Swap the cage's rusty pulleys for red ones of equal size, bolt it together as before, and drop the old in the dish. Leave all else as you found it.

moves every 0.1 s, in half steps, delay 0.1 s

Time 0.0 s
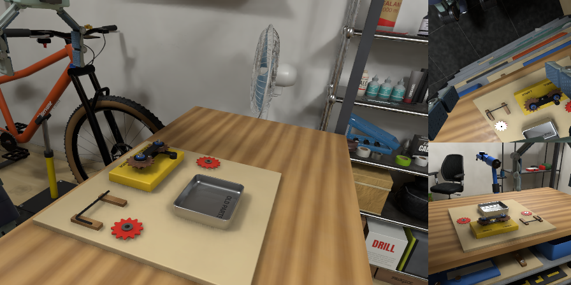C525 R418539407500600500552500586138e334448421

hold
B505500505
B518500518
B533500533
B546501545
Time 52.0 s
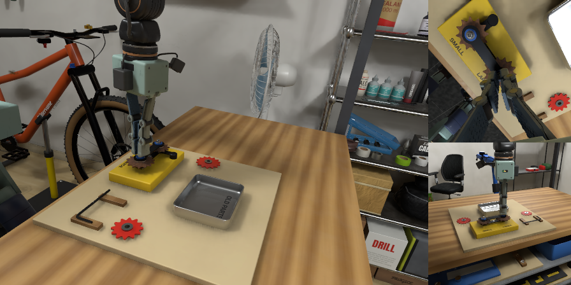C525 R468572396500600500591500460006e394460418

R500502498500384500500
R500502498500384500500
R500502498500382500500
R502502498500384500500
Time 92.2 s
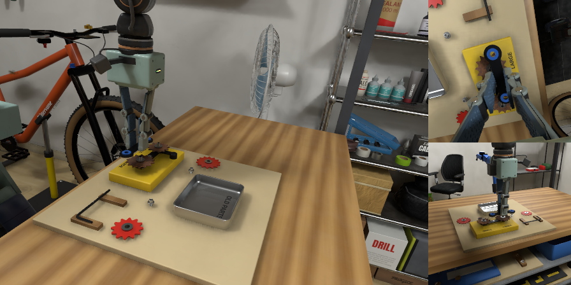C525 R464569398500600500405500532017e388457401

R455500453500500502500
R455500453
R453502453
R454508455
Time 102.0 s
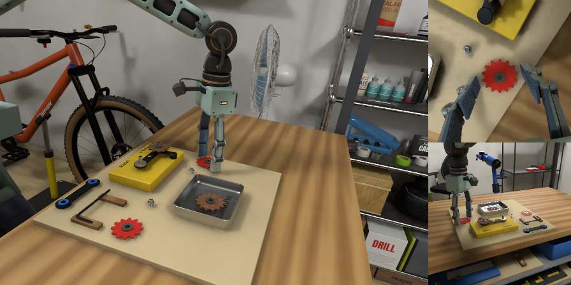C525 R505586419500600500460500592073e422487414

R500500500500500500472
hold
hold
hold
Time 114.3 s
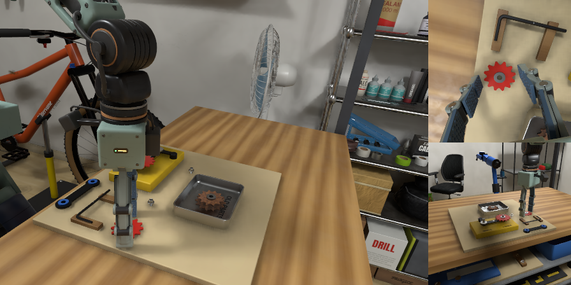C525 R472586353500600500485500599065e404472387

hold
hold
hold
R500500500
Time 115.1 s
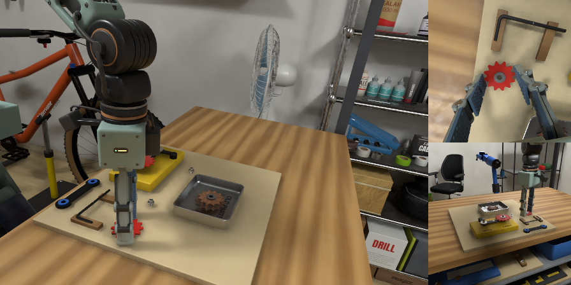C525 R472586354500600500485500599051e404472387

R500482502
R501464510
R500454534
R502452559
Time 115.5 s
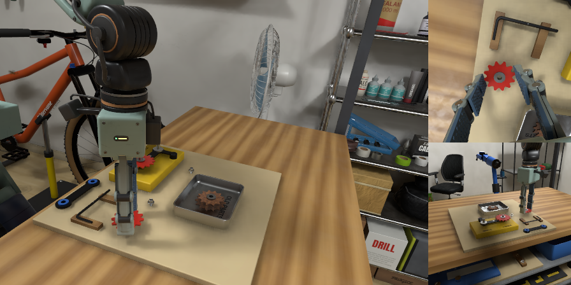C525 R472580355500600500485500599051e402470388

R504454581
R504458595
R503470605502498500500
R503484607
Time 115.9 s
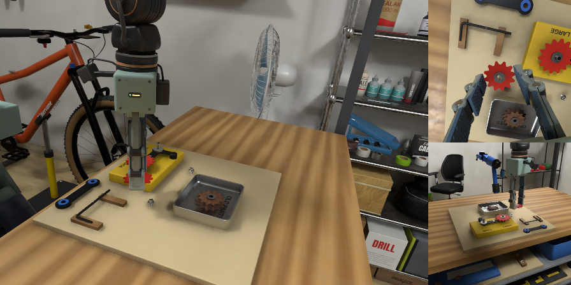C525 R473570377500600500485500599051e396462399

R505494607500498502500
R505496609
R505498609502498500500
R504498601
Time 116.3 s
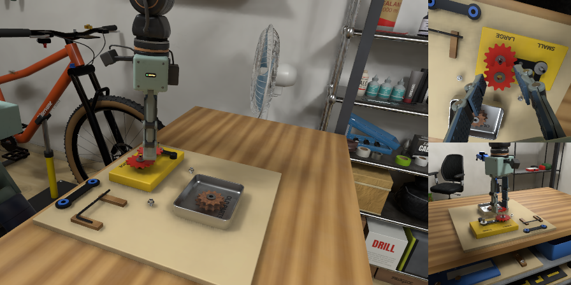C525 R473569398500600499484501599051e395461406

R504498581
R504502559
R503510530
R501518512
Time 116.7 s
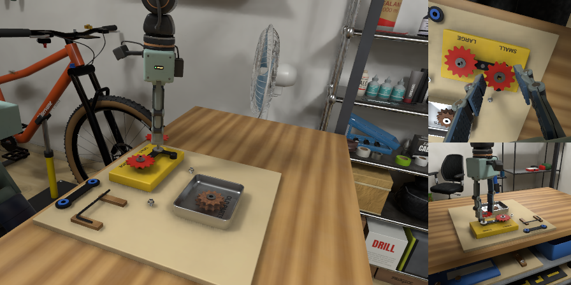C525 R474569414500600500483500599051e395461412

R500514502
hold
hold
R502502498
R504504498
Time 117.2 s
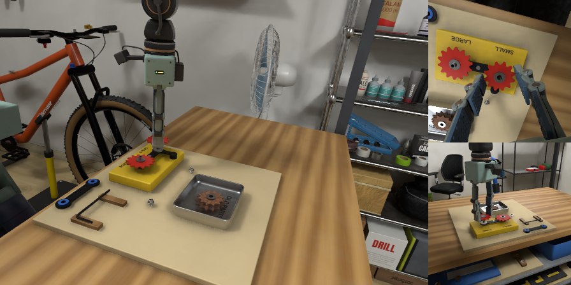C525 R474572415500600500483500599051e396461412

R502504498
R500504500
R500504500
R500506500
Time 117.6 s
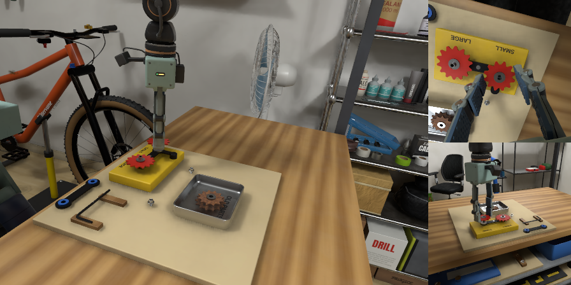C525 R474573415500600500483500599051e397462412

hold
hold
hold
R500506500
R500514500
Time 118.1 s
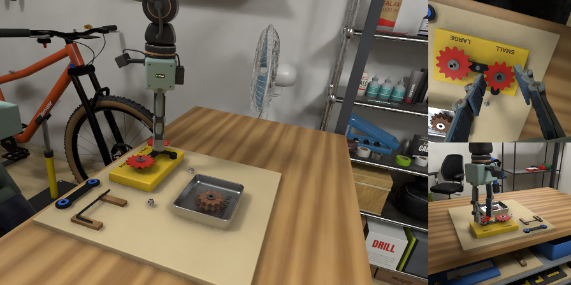C525 R474574415500600500483500599051e397462412

R500516500
R500510500
R500504500
R500502500500500500510
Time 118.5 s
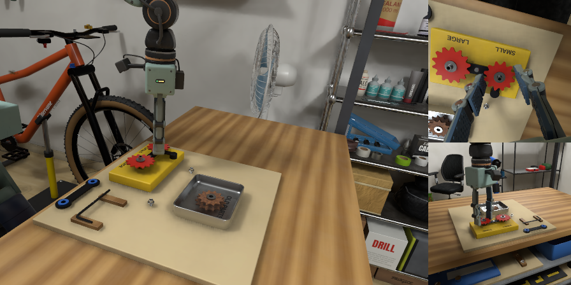C525 R474576415500600500483500599051e398463412

R500502500500500500509
hold
hold
R500496500
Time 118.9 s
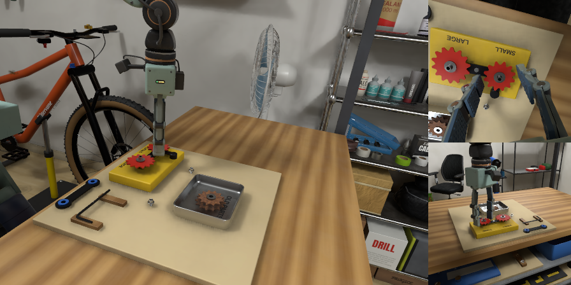C525 R474576415500600500483500599060e398463412

R498482500
R496470496500496500500
R488470485500486500500
R477478469500476500474
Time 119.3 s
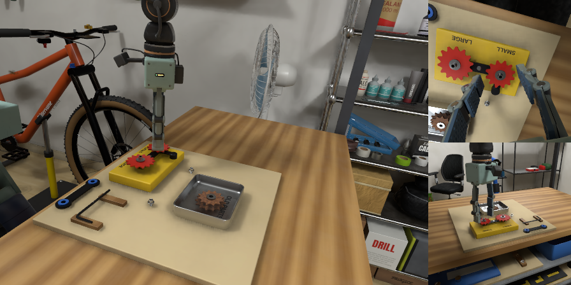C525 R473571413500600500478500598060e395461411

R459490449500462500500
R445498434500448500500
R436500423500438500500
R432502419500434502500
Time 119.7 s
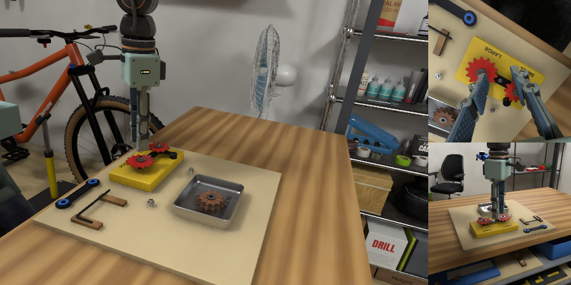C525 R464570402500600500450500587034e389457407

R430508416498434502500
R434518421498436500500
R441532430500444500500
R454540443500454502500
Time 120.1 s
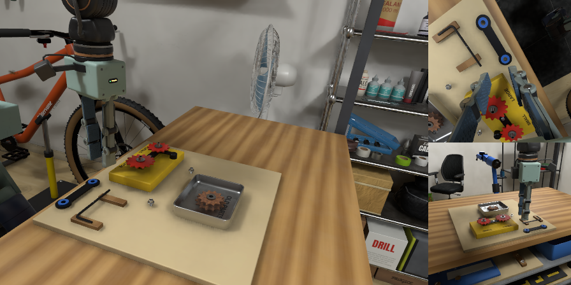C525 R449573384501600500415501553034e379453401

R468536458498466502500
R479524474498478502500
R489510489
R498502498500498500500
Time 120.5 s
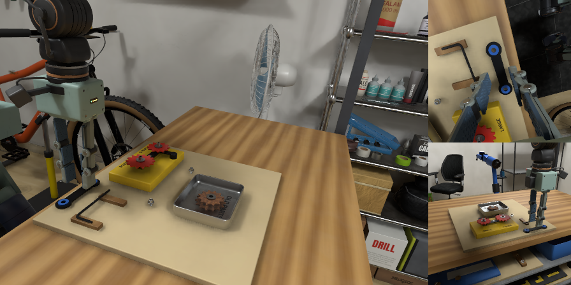C525 R443580376500600500405500533034e378454397

R500500500
hold
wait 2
R500512500500500500492
R500526500
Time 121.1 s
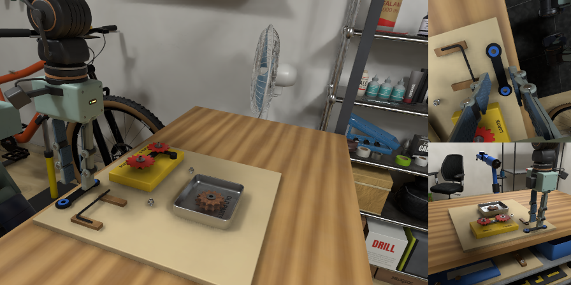C525 R443580376500600500405500532034e379454396

R500528500
R500524500
hold
R500504500
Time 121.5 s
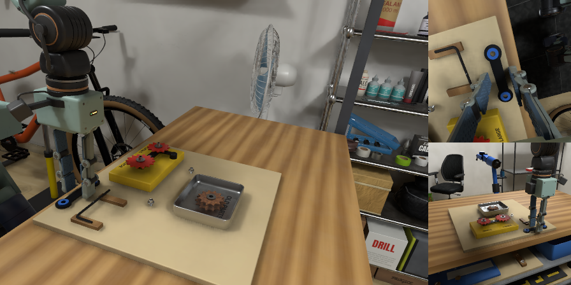C525 R443586376500600500405500533034e381455395

hold
R500500500500500500482
hold
hold
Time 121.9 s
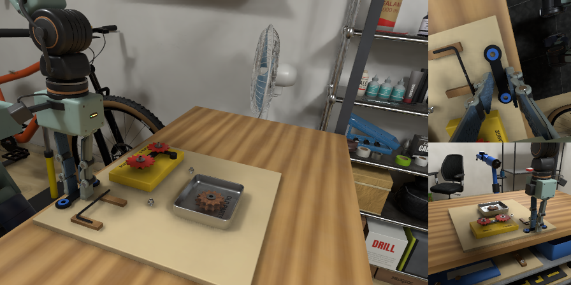C525 R443586376500600500405500532020e381455395

hold
hold
hold
R500492500
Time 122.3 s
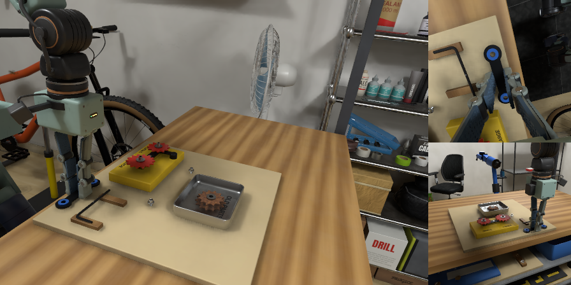C525 R443586376500600500405500533017e381455395

R500480500
R506462505
R513448511
R518446522
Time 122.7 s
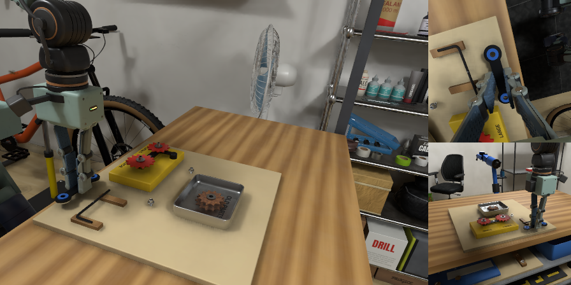C525 R443581376500600500405500532017e379454396

R527450529
R536462536
R544478543
R547492547
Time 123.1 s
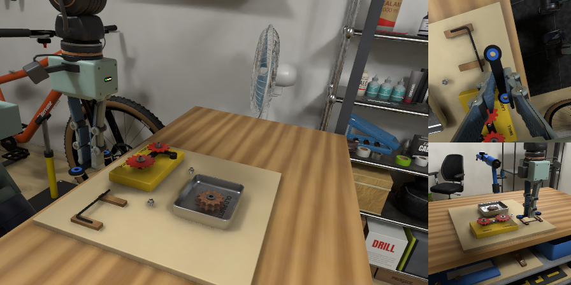C525 R449570382500600500405500532017e377453400

R549498549
R547498549
R547498549
R547498547
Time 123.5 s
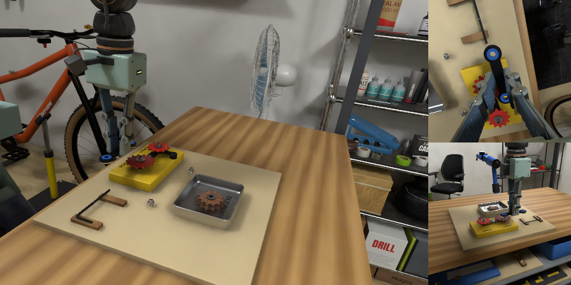C525 R459569393500600500405500532017e384455401

R546500545
R538500538
R527502529
R516508518
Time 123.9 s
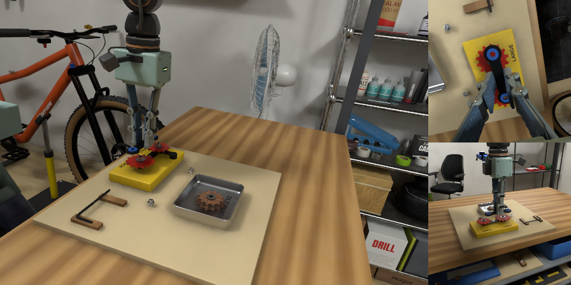C525 R469569403500600500405500532017e391459403

R507514509
R502514502
R500508500
hold
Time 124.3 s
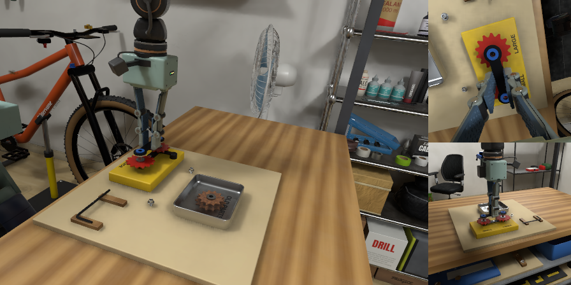C525 R471571406500600500405500532017e393460403

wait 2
R500502500
hold
R500504500
R500504500
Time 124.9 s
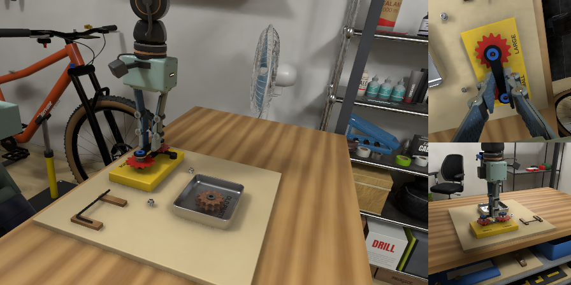C525 R471572405500600500405500532017e394460403

R500504500
R500504500
hold
hold
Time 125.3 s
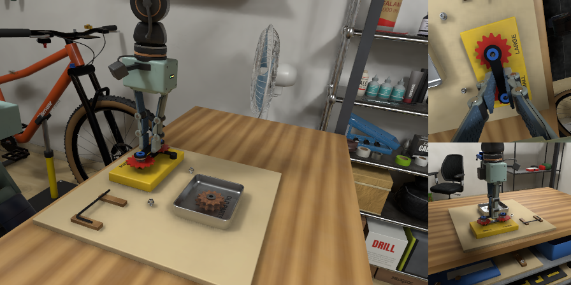C525 R471573405500600500405500532017e394461403

hold
R500504500
R500508500
hold
R500502500500500500511
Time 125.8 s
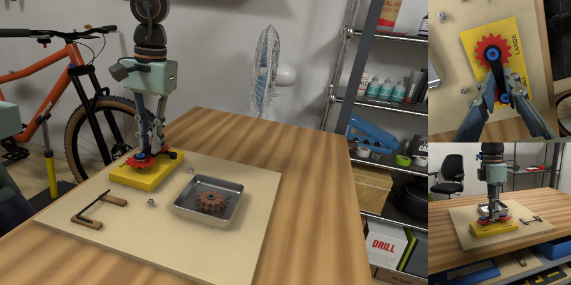C525 R471574405500600500405500532017e394461403

hold
hold
hold
R500498500
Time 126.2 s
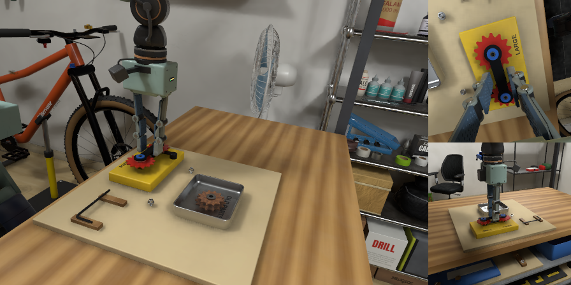C525 R471574405500600500405500532028e394461403

R500490500
R500480500
R500476500
R500480500
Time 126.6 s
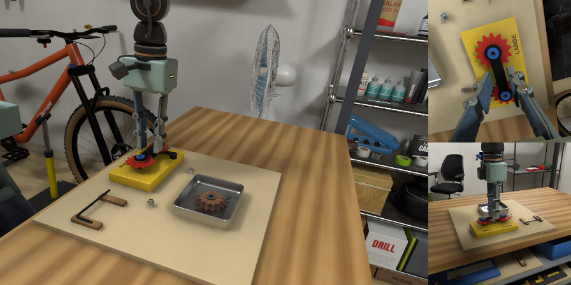C525 R471571405500600500405500533028e393460403

R500490500
hold
hold
R514500501500486500491
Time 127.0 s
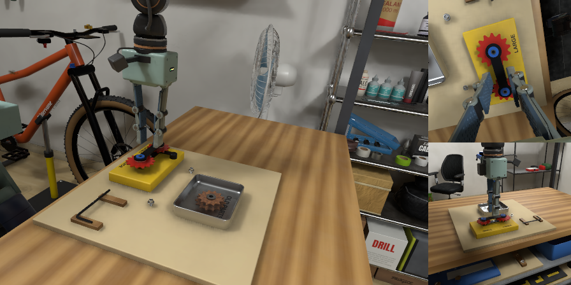C525 R471569405500600500405500533028e393460403

R530500501500468500500
R550502499500446500500
R564504499500430500500e551538489
R570506499500424500500e556546488
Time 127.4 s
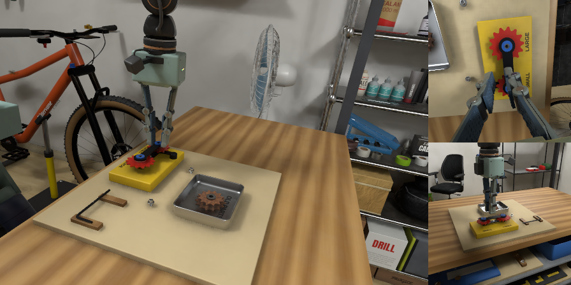C525 R479569406500600500400500502019e401465401

R568512499498426500500
R555528498498440500500
R540544500500456498500
R524544500500472498500
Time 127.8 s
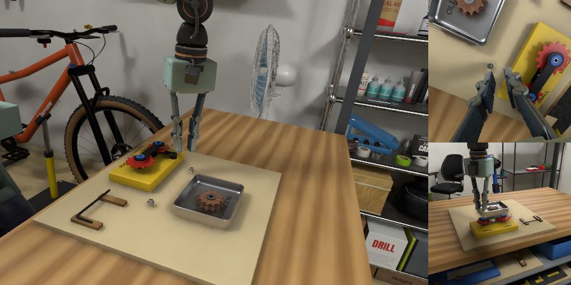C525 R492573405499600500410499457019e409474399

R514534499500486498500
R506518503500494498500
hold
R500498500
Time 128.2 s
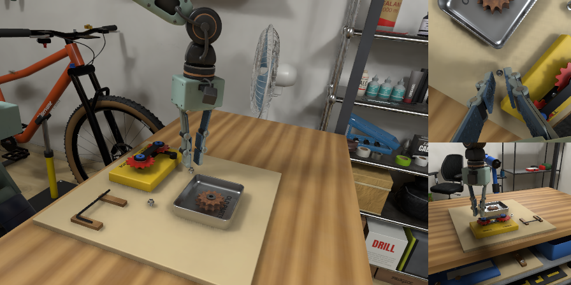C525 R495580406500600500417500445019e414479397

hold
R500502500500500500492
R500508500500506500500
R500516500500510500500
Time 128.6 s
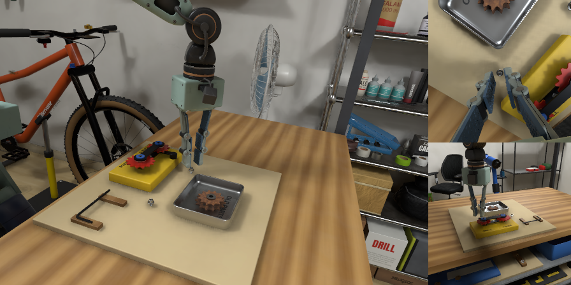C525 R495580406500600500416500445012e414479397

R500520500500508500500
R500518500
hold
R500502500500500500489
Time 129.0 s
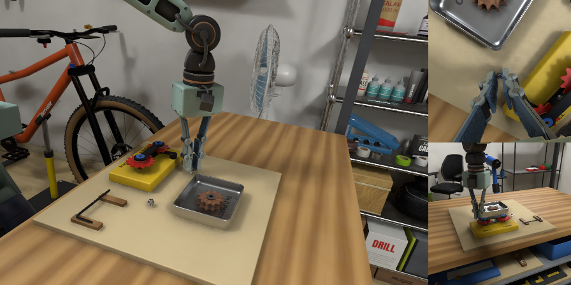C525 R495584406500600500414500449011e415480398

R500502500
hold
hold
hold
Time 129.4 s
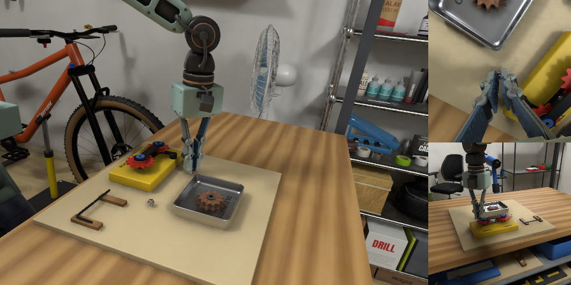C525 R495584406500600500414500449007e415480398

hold
R500500500
R500486500
R498466500500496500500
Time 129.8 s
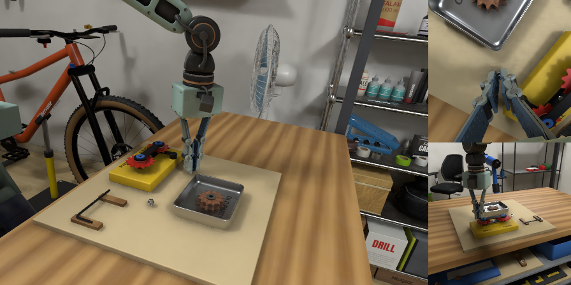C525 R495584406500600500414500449006e414480398

R490442503500488500500
R483430508500478500500
R470440513500462500500
R460458516500448502500
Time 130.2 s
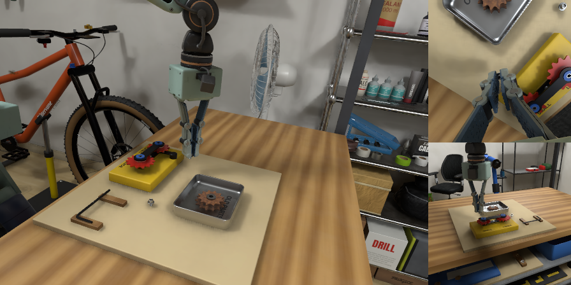C525 R493571407501600500421500439006e408473397

R446476520500432502500
R439490526500418502500
R439496526500420502500
R445498522502426502500
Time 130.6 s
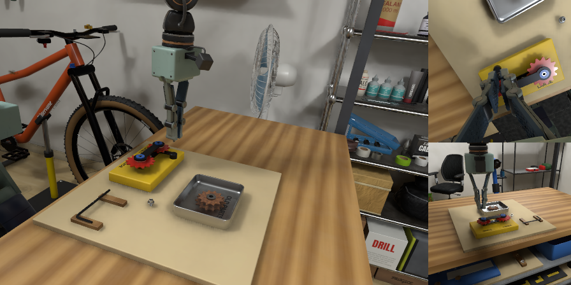C525 R481566412500600499465500406006e398465396

R460498516502444502500
R473498511500464502500
R487500507500484500500
hold
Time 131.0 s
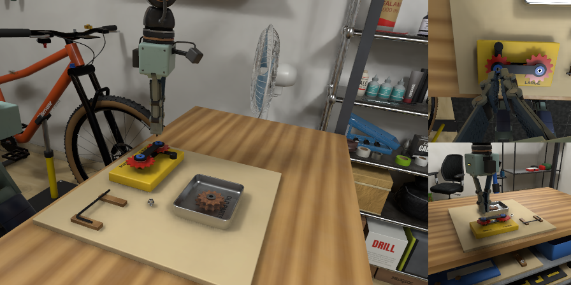C525 R473566415500600500501500400006e394462395

hold
hold
R506510499
R510520499
